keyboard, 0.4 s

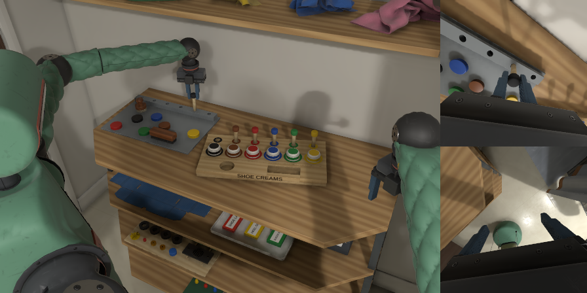R 355 693 647, 0 100 0, 55 0 -84, 110. L -156 871 1495, 0 100 0, 98 0 -18, 24. Camera 1773, -3 61 79, 100 5 0

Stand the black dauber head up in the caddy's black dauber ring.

L> d27 r25 s59 x4
